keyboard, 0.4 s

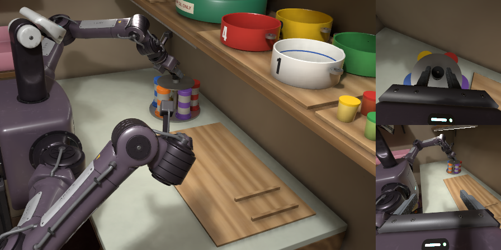R -50 500 798, -22 36 91, 97 0 23, 110. L -10 663 1556, 50 71 50, 72 -1 -70, 39. Base. Camera 827, 3 50 87, 100 -5 0

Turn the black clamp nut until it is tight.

R> d1 f1 s1 L> d1 r1 s2 q25 x11
